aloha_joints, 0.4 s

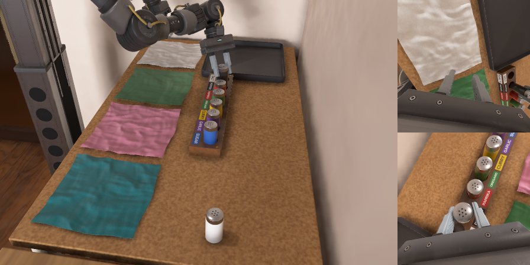R joints 36 0 -59 70 12 -103 100, 561 -97 97, 23 -45 -86, -89 -46 0, 39. L joints -4 23 -43 133 10 -98 90, 337 162 134, 34 -5 -94, 74 -61 30, 40. Torso joints 906. Base. Camera 503 -1211 677, -2 80 -61, 100 3 0
[-0.068, 0.409, -0.750, 2.317, 0.180, -1.710, 1.573, 0.36, 0.630, 0.004, -1.032, 1.221, 0.211, -1.803, 1.753, 0.35, 0.906, 0.000, 0.000, 0.000]

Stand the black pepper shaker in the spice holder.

[-0.068, 0.409, -0.750, 2.317, 0.180, -1.711, 1.574, 0.36, 0.628, 0.002, -1.032, 1.210, 0.212, -1.793, 1.754, 0.31, 0.906, 0.000, 0.000, 0.000]
